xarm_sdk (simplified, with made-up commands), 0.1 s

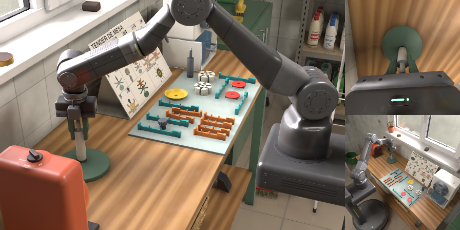R 684 215 113, 0 0 -100, -94 -33 0, 27. Base. Camera 2 1255 859, 31 -82 -49, -94 -35 1
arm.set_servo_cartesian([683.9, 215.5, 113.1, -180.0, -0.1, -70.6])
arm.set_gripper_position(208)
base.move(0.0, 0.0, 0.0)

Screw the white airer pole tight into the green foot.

arm.set_servo_cartesian([683.9, 216.0, 113.1, -179.5, 0.0, -96.1])
arm.set_gripper_position(0)
base.move(-0.1, -0.1, 0.0)
